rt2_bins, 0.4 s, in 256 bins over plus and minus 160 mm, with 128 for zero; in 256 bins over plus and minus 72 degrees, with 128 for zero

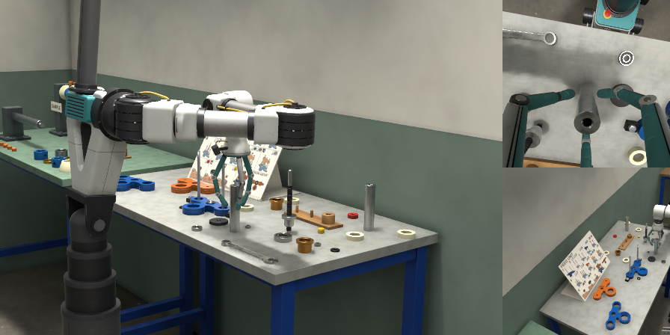R 413 -114 84, 0 0 -100, 34 94 0, 43, tips 0 -28 200, 24 14 200, -25 14 200. Base. Camera -831 -1868 644, 58 79 -21, 80 -59 1

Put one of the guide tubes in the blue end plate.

0 128 128 128 128 128 128 222 128 138 126 117 122 126 140 122 126 128 128 128
